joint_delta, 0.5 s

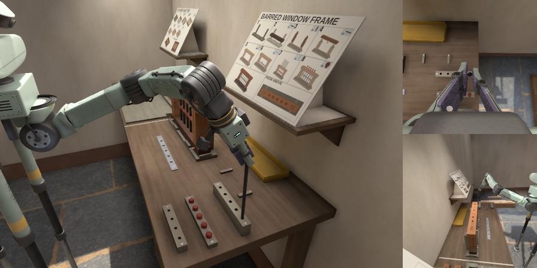R joints 10 113 85 69 -80 -97 -77, 751 -430 267, 50 0 -86, 0 -100 0, 9. Torso joints 606. Base. Camera 444 -871 622, 33 81 -48, 93 -38 0

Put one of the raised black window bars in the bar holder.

R488485517533504521475491
